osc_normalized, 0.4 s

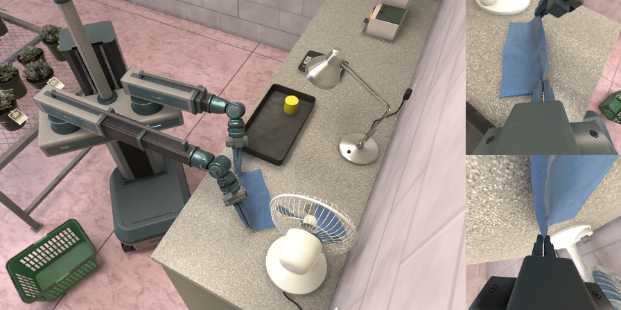R 695 425 48, 65 23 -72, 10 92 38, 3. L 464 454 46, 66 -18 -73, -11 -98 15, 3. Camera 1191 255 1225, -56 14 -82, 28 96 -3

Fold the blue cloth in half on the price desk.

[-0.005, -0.088, -0.117, -0.101, 0.161, 0.058, 0.86, -0.011, -0.088, -0.108, 0.074, 0.176, -0.024, 0.87]
